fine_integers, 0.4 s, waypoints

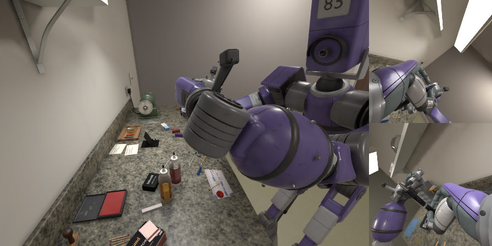R 553 -4 332, 1 97 -25, 100 0 3, 2, tips 18 34 106, 19 56 107, 7 46 63, -10 44 56. L 539 -19 421, -81 -58 -4, -58 81 -4, 9, tips 17 -30 106, 18 -64 108, 7 -44 74, -10 -40 65. Camera 746 354 503, -32 -85 -41, -93 37 -4
55322,-360,33180,-13830,-14196,-11020,167,1774,3434,10593,1932,5641,10745,658,4562,6284,-1001,4365,5567,53944,-1898,42136,4726,-15603,5099,885,1745,-3007,10596,1786,-6405,10765,650,-4380,7374,-996,-3997,6541

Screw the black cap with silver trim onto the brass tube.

55319,-362,33186,-13830,-14197,-11020,0,1873,4176,10248,2019,4823,10236,660,4560,6293,-999,4362,5575,54245,-2030,42076,6680,-14964,7167,860,1707,-2997,10601,1861,-6403,10782,574,-4396,7347,-1005,-4000,6635
